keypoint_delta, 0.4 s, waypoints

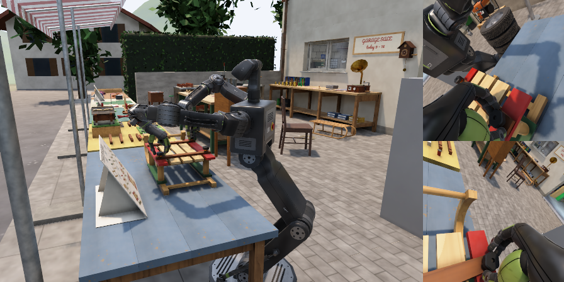R -123 413 1682, -1 100 1, 36 0 93, 31, tips 13 23 124, 23 70 125, 5 69 126, -10 43 56, -22 41 51. L -256 412 1362, 1 100 2, -100 1 9, 31, tips 17 -24 124, 25 -71 126, 7 -70 126, -10 -43 56, -22 -42 51. Base. Camera 592, 0 25 97, 100 0 0

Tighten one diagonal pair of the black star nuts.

R500500499523501488479501512t502497500i501504500m501506500r500500507l501499505 L500500499495500472505500525t498505500i499496500m500496500r500504506l500502505 B500500500
